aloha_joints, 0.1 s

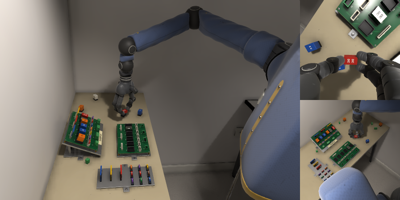R joints 102 44 -115 102 -72 4 82, 768 -293 74, 1 0 -100, 41 91 0, 26, tips 0 -24 176, 15 24 178, -15 24 178. Torso joints 705. Base. Camera 312 746 748, 25 -84 -47, -94 -32 7
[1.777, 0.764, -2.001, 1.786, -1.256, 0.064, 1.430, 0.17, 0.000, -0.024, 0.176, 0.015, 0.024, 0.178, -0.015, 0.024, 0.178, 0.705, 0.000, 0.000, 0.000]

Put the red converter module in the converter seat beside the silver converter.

[1.774, 0.751, -1.988, 1.854, -1.257, 0.054, 1.832, 0.07, 0.000, -0.016, 0.174, 0.015, 0.019, 0.176, -0.015, 0.018, 0.176, 0.707, 0.000, 0.000, 0.000]
